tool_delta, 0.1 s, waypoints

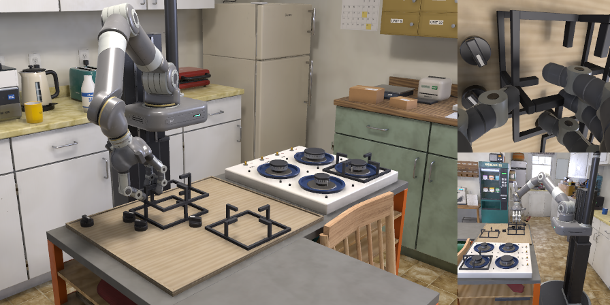R -237 538 1372, 30 91 30, 65 -42 63, 41, tips 0 -27 174, 30 17 175, 0 37 179, -30 17 175. Base. Camera 645, 0 30 96, 100 0 0

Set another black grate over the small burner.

R501503495499500500485t500516495i500500500m500476494r500500500 B501500500
